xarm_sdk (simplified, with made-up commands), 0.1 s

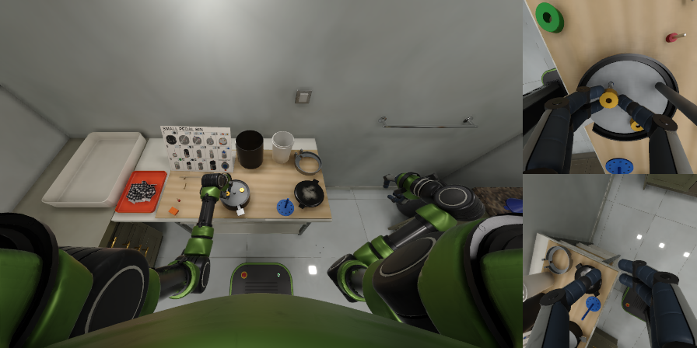R 404 -498 1216, 32 -15 -94, -87 -45 -22, 24, tips 0 -21 145, 12 20 146, -12 20 146. L 523 186 944, -5 2 -100, 94 -33 -6, 16, tips 0 18 145, 12 -16 146, -12 -15 146. Base. Head 0 58. Camera 102 -1 1822, 53 0 -85, 0 -100 0
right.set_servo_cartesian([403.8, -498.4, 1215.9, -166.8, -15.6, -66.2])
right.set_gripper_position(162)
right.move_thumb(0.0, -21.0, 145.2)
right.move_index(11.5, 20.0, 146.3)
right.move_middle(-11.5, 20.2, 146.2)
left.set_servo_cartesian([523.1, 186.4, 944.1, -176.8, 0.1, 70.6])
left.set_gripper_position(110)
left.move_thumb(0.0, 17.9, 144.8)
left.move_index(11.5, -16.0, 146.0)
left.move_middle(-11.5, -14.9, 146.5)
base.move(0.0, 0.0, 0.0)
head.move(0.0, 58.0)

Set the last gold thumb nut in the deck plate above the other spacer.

right.set_servo_cartesian([403.7, -498.3, 1216.0, -166.8, -15.7, -66.2])
right.set_gripper_position(166)
right.move_thumb(0.0, -21.2, 145.0)
right.move_index(11.5, 20.4, 146.2)
right.move_middle(-11.5, 19.9, 146.2)
left.set_servo_cartesian([525.1, 191.9, 938.5, -176.8, 0.1, 70.6])
left.set_gripper_position(9)
left.move_thumb(0.0, 4.6, 139.9)
left.move_index(11.5, -5.1, 142.3)
left.move_middle(-11.5, -4.2, 142.8)
base.move(0.0, 0.1, 0.0)
